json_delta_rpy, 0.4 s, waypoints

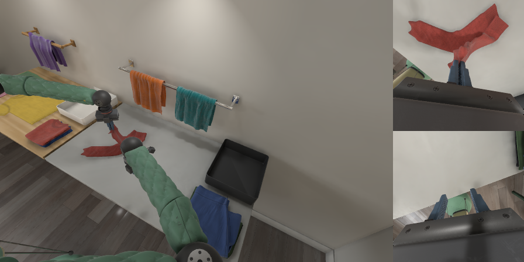R 624 -290 211, 0 0 -100, -18 -98 0, 55. L 799 52 212, 0 0 -100, 64 -77 0, 3. Base. Camera 288 -693 1011, 66 26 -70, 45 -89 9

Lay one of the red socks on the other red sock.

{"right": {"rotation": {"roll": -0.1, "pitch": 0.0, "yaw": 0.0}}, "left": {"position": {"x": -74.3, "y": 91.8, "z": -100.2}, "rotation": {"roll": 0.0, "pitch": 0.2, "yaw": -6.2}, "grip": 0.00}}
